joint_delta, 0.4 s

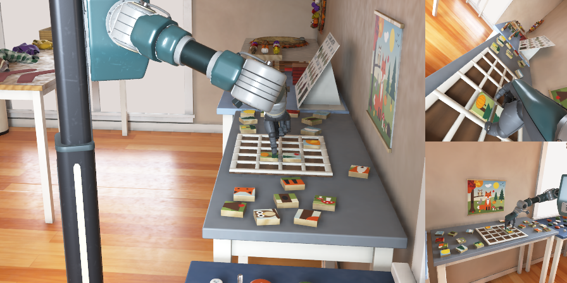R joints 66 46 -93 109 60 -39 -1, 482 -29 52, 12 -4 -99, 37 93 0, 37, tips 15 11 124, 15 82 125, 6 44 74, -10 40 66, -22 39 58. Torso joints 733. Base. Camera -129 -1526 589, 26 92 -31, 96 -27 0

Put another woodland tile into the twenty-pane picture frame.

R447621571579365442752504t500498500i500503500m500500500r500500500l500500502 B500500500
